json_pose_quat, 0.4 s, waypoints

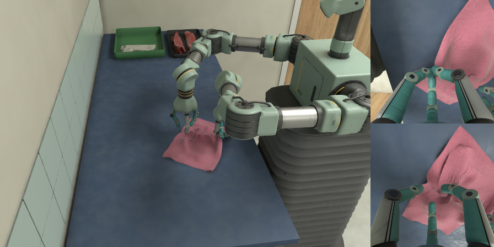R 525 -126 47, 0 0 -100, -87 49 0, 42, tips 0 -29 146, 25 14 146, -26 15 146. L 384 -42 53, 0 0 -100, 83 56 0, 3, tips 0 7 145, -2 -3 144, -16 -10 144. Base. Camera 660 934 874, -10 -79 -61, -99 13 0
{"right": {"position": [0.525, -0.126, 0.047], "rotation": [0.001, -0.506, 0.862, 0.002], "gripper": 0.042, "thumb": [0.000, -0.029, 0.146], "index": [0.025, 0.014, 0.146], "middle": [-0.026, 0.015, 0.146]}, "left": {"position": [0.384, -0.042, 0.053], "rotation": [0.002, 0.468, 0.884, 0.000], "gripper": 0.003, "thumb": [0.000, 0.007, 0.145], "index": [-0.002, -0.003, 0.144], "middle": [-0.016, -0.010, 0.144]}, "base": [0.000, 0.000, 0.000]}

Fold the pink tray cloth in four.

{"right": {"position": [0.542, -0.137, 0.046], "rotation": [0.001, -0.513, 0.858, 0.002], "index": [0.026, 0.015, 0.147], "middle": [-0.026, 0.015, 0.147]}, "left": {"gripper": 0.007, "thumb": [0.000, -0.010, 0.135], "index": [-0.020, 0.011, 0.128], "middle": [0.001, 0.000, 0.134]}}
